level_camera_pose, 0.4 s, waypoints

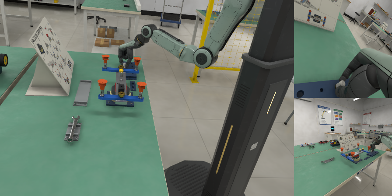R -66 588 1459, -3 100 2, -84 -4 54, 2, tips 19 41 149, 21 72 150, 8 53 89, -14 49 79. Base. Camera 1432, 6 48 87, 99 -11 0
R483647615497600502416496554002t500500500i500500500m500500500r500500500 B500500500

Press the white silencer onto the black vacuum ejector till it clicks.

R483645615497600501416497554000t501508498i502491498m500499493r500500495 B500500499
